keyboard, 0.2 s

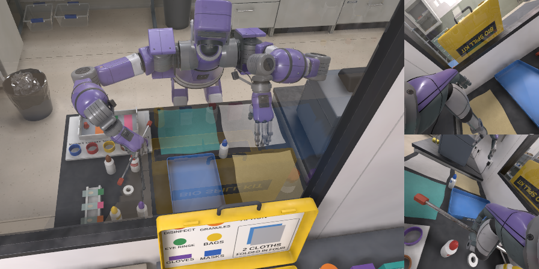R -192 1038 775, -3 100 3, 95 3 -30, 0, tips 17 39 105, 18 59 107, 6 44 64, -10 42 57. L 222 907 793, 0 100 0, -16 0 99, 96, tips 15 12 123, 21 -106 124, 4 -106 125, -13 -107 122. Base. Camera 1169, 4 76 64, 100 -5 0

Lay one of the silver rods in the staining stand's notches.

R> a13 w15 e5 j1
